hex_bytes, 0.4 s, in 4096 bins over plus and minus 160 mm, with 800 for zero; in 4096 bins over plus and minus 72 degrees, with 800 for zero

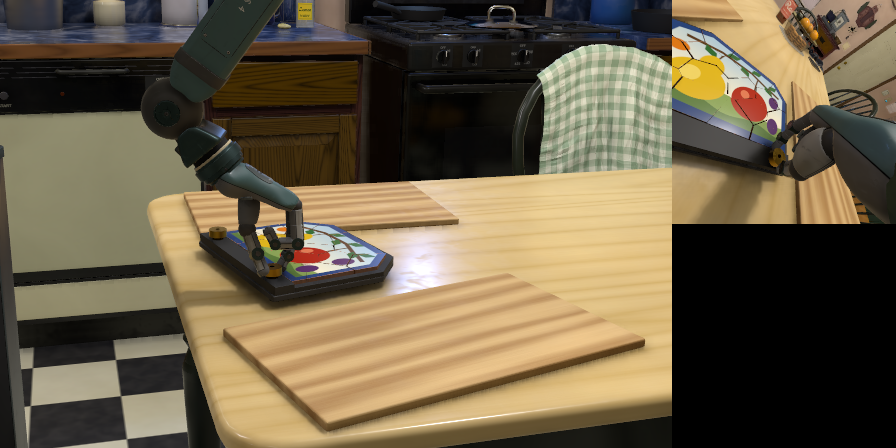R -73 405 1139, 6 99 -11, 99 -5 11, 2, tips 2 34 123, 25 58 125, 6 44 75. Base. Camera 1198, 1 29 96, 100 -2 0

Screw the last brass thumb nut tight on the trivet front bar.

7FF7F97FD8007FD808FFF81D8187E87E48027F4800800800800800800
